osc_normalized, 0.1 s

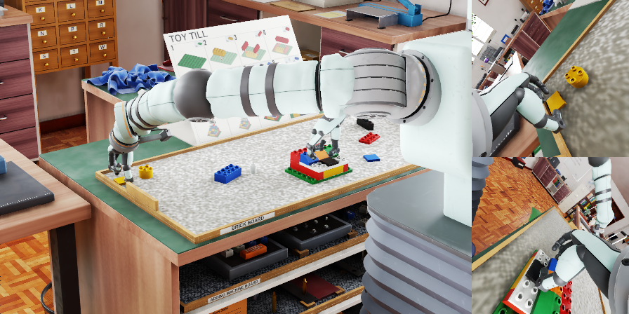R 430 -1 57, -1 12 -99, -5 99 12, 26, tips 12 13 91, 13 66 92, 5 36 62. L 668 383 15, 0 0 -100, -100 5 0, 24, tips 13 -14 91, 13 -65 92, 5 -36 62. Camera -785 1135 723, 75 -55 -37, -59 -81 1

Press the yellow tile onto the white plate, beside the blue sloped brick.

[0.008, -0.075, 0.007, -0.015, 0.002, -0.047, 0.26, 0.007, -0.004, -0.001, 0.000, 0.000, 0.000, 0.000, 0.000, 0.000, -0.001, 0.003, -0.013, 0.000, 0.000, 0.000, 0.52, 0.000, 0.000, 0.000, 0.000, 0.011, 0.000, 0.000, 0.000, 0.000]
